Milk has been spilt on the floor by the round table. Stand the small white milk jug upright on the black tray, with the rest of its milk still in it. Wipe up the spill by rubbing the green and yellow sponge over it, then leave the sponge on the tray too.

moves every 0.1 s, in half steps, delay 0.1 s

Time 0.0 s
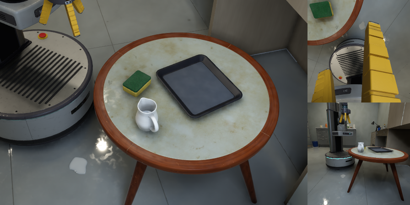C549 R441678479500600500453500412101e405581522

hold
R505506497497506497500
R514514493492514494500
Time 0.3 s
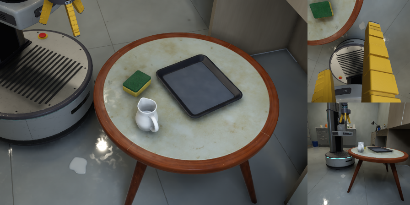C549 R441678479500600500453500412101e405581522

R526528490486528486500
R540540486481542476500
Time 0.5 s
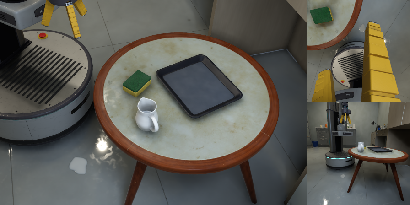C549 R442679478502600497449499414101e405581522

R548548482478550469500
R550550479481554464500
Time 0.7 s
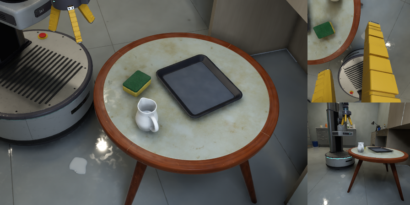C549 R446683477509599490437498423101e406582522

R552550481483554460500
R552550483486552457500
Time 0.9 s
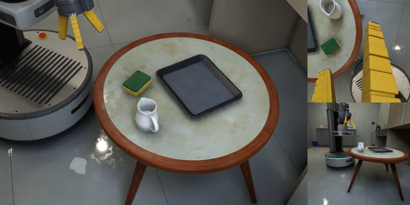C549 R453690474521595477420503441101e409583521

R551550482490550456500
R551548482492548452500
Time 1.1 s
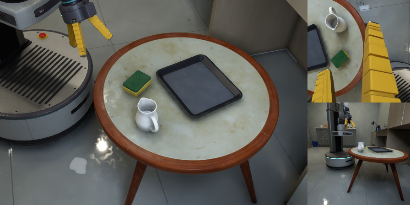C549 R458696472530590469411515456101e412585519

R552548483495544449500
R550548484499542448500
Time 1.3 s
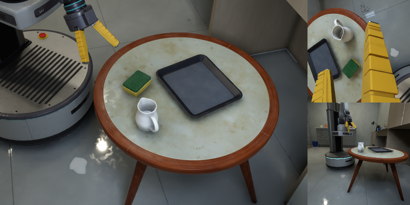C549 R463701470539583461409530471101e417589515

R550548484503540446500
R551548482506538443500
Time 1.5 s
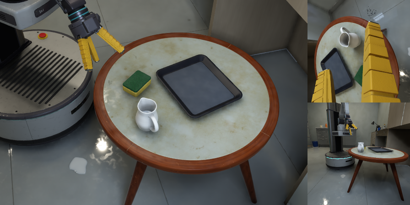C549 R468706468548575454413547485101e423595511

R551548482507534441500
R550548484508532439500
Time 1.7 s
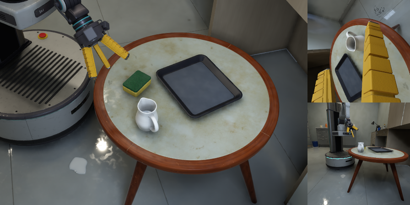C549 R472710466554568450420560495101e429604506

R551548482511528439500
R556550476514524439500
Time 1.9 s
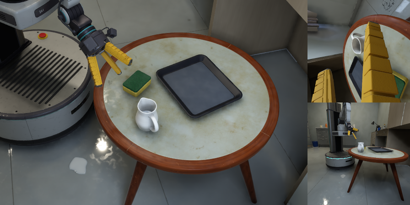C549 R479716464563554444440579509101e435614502

R558548470513518446500
R560544464510512459500
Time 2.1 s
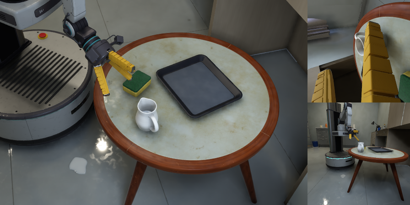C549 R485722461568543441459590517101e441626499

R552532465506506477500
R536520475503502490500
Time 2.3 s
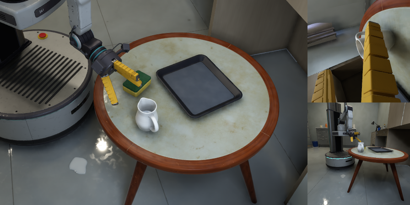C549 R491726457571536439472593522101e444636498

R519510487
R508504494
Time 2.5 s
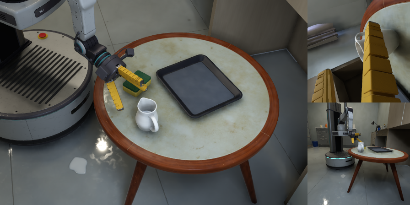C549 R494727455571534439474594523101e444640497

hold
hold
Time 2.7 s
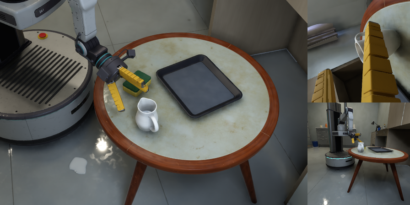C549 R495728454571534439474594523101e445641497

hold
R505500494
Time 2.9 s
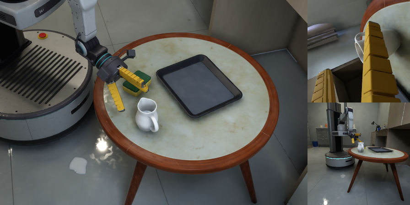C549 R495728454571534439474594523101e445641497

R513504487
R522510479
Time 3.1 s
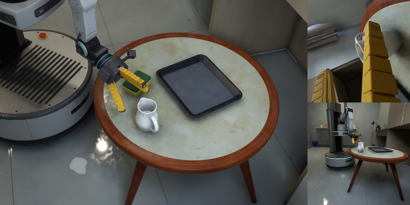C549 R496728453571534439474594522101e445641497

R530514473497500500500
R535514469
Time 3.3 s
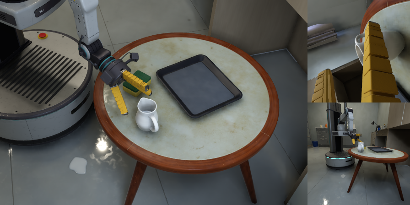C549 R498729451571534439474594522101e445643497

R534516471500500500481
R526512477
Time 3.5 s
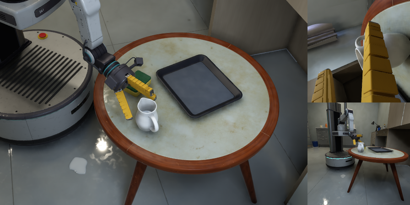C549 R502731447571533439474594521101e445646496

R517508485
R508502494
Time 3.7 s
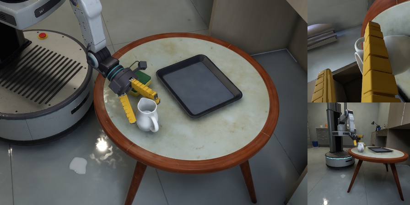C549 R505732445571534439474594521101e445649496

hold
hold
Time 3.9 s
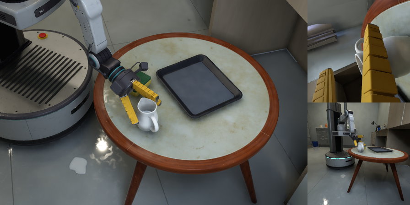C549 R506733445571534439474594522094e445649496

R500500500500500500460
R500498500500500500460
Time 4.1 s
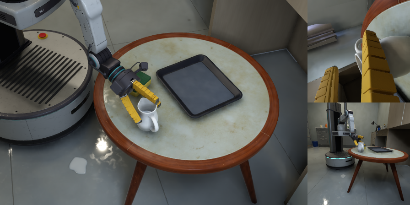C549 R506733445571534439474594522081e445649496

R498500499500500500460
R498498499500500500460
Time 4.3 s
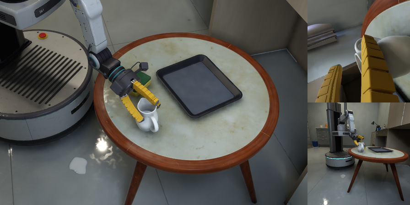C549 R506733445571534439474594522069e445649496

R498498499500500500460
R500498500500500500460
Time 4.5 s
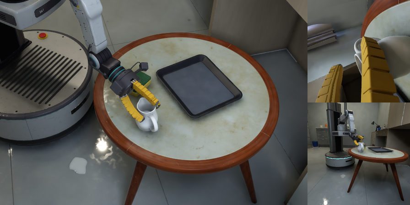C549 R505733445571534439474594522066e445649496

hold
R500498500
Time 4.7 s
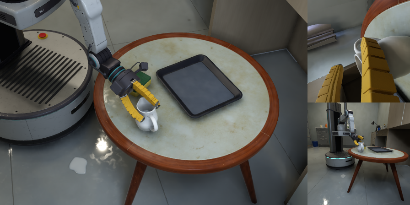C549 R505733445571534439474594522065e445649496

hold
hold
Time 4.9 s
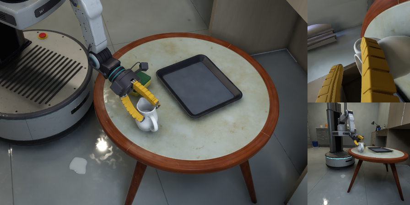C549 R506733445571534439474594522065e445649496

hold
hold
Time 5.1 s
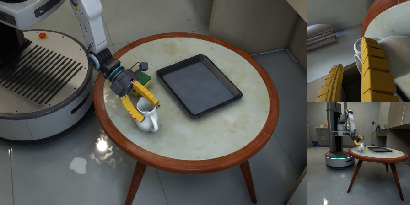C549 R506733445571534439474594522065e445649496

hold
hold
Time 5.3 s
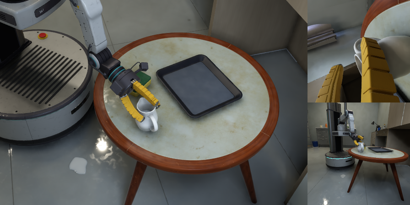C549 R506733445571534439474594522065e445649496

hold
hold
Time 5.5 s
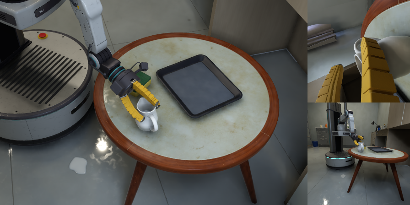C549 R506733445571534439474594522065e445649496

hold
hold
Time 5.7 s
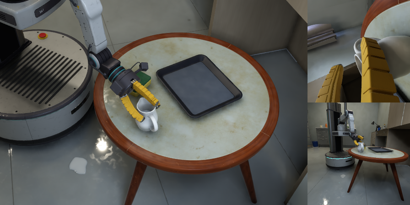C549 R506733445571534439474594522065e445649496

hold
hold
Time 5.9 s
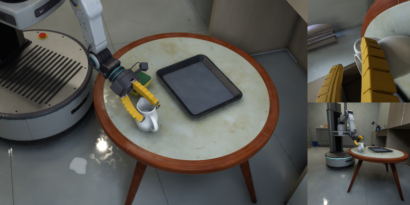C549 R506733445571534439474594522065e445649496

hold
hold
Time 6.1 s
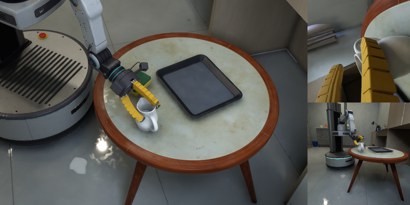C549 R506733445571534439474594522065e445649496

hold
hold
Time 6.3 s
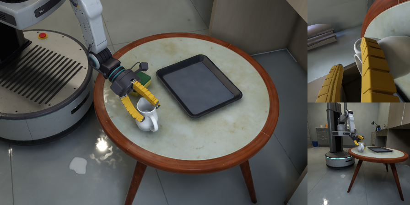C549 R506733445571534439474594522065e445649496

hold
hold
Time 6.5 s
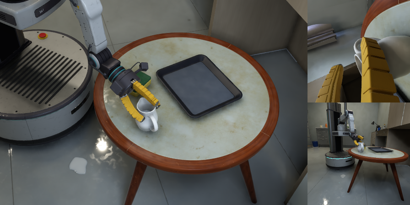C549 R506733445571534439474594522065e445649496

hold
hold
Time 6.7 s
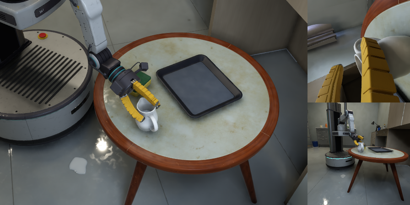C549 R506733445571534439474594522065e445649496

hold
hold
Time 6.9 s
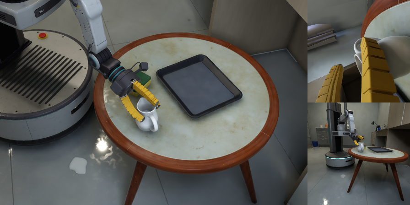C549 R506733445571534439474594522065e445649496

hold
hold
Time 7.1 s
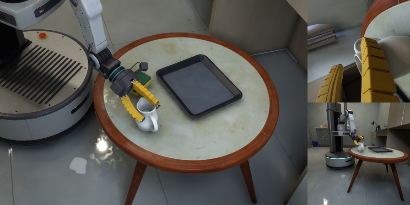C549 R506733445571534439474594522065e445649496

hold
hold
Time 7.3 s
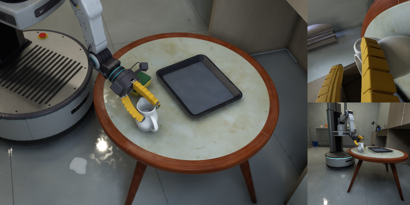C549 R506733445571534439474594522065e445649496

hold
hold
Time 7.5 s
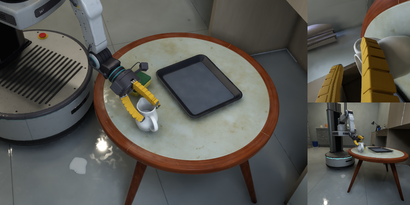C549 R506733445571534439474594522065e445649496

hold
hold
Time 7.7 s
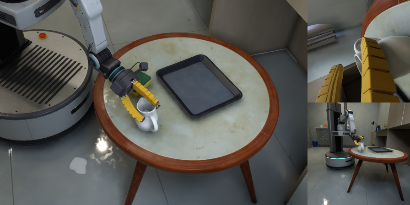C549 R506733445571534439474594522065e445649496

hold
hold
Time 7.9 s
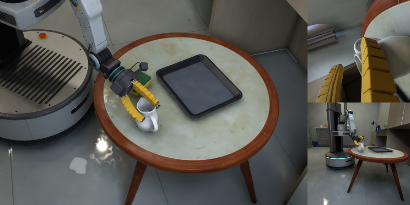C549 R506733445571534439474594522065e445649496

hold
hold
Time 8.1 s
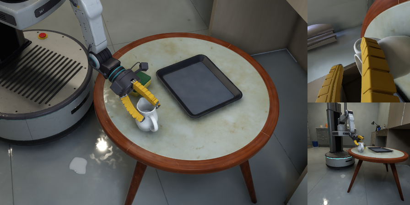C549 R506733445571534439474594522065e445649496

hold
hold
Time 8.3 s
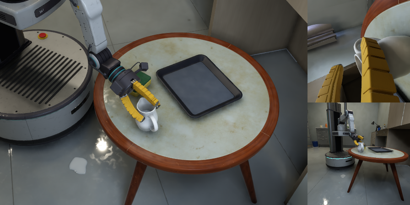C549 R506733445571534439474594522065e445649496

hold
hold
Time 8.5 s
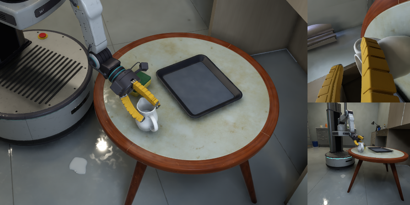C549 R506733445571534439474594522065e445649496

hold
hold
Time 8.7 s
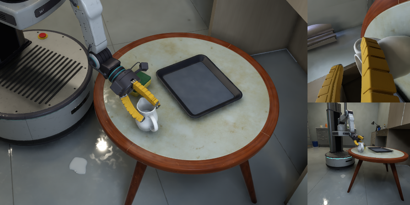C549 R506733445571534439474594522065e445649496

hold
hold
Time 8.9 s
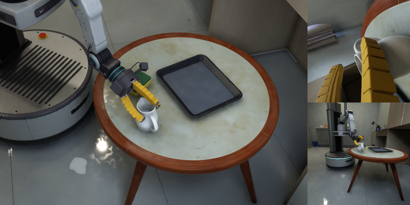C549 R506733445571534439474594522065e445649496

hold
hold
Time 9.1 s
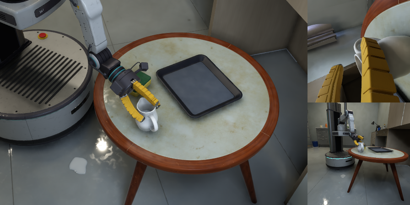C549 R506733445571534439474594522065e445649496

hold
R500488500
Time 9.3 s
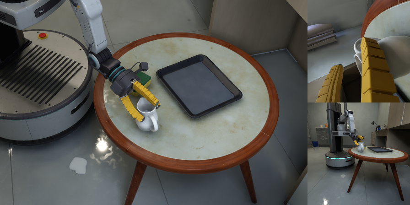C549 R506733445571534439474594522065e445649496

R502474501
R508454506500498500500
